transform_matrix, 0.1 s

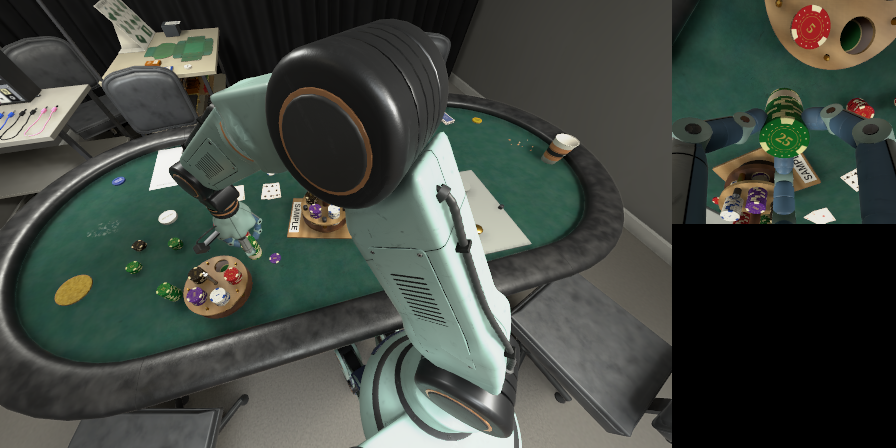R 410 262 947, -1 0 -100, 100 8 -1, 33, tips 0 -24 145, 22 12 145, -21 12 145. Base. Camera 39 179 1477, 51 -25 -83, -44 -90 0
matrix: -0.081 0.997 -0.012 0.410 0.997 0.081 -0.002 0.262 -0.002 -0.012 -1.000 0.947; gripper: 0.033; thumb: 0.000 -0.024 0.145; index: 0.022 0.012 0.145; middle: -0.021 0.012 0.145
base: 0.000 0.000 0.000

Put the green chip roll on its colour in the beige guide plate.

matrix: -0.046 0.999 -0.008 0.427 0.999 0.046 0.005 0.312 0.005 -0.008 -1.000 0.947; gripper: 0.019; thumb: 0.000 0.003 0.130; index: -0.012 -0.009 0.120; middle: 0.011 -0.008 0.121
